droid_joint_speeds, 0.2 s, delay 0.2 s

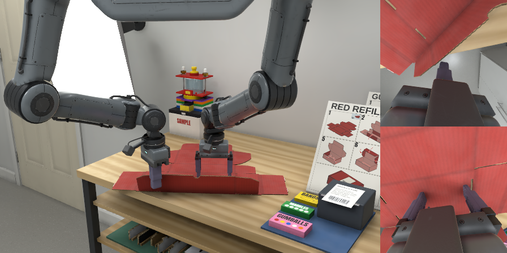R joints 8 -4 -27 61 0 -69 28, 406 -58 15, 1 0 -100, 0 -100 0, 94. L joints -12 19 -35 97 -32 -74 15, 247 112 57, 0 -1 -100, -82 -58 0, 0. Torso joints 685. Base. Camera -851 -106 588, 95 10 -30, 9 -100 -2

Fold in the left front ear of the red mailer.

[0.00, 0.00, 0.00, 0.00, 0.00, 0.00, 0.00, 0.00, -0.16, -0.23, 0.28, -0.20, 0.69, 0.14, 0.64, 1.00, 0.000, 0.000, 0.000, 0.00]
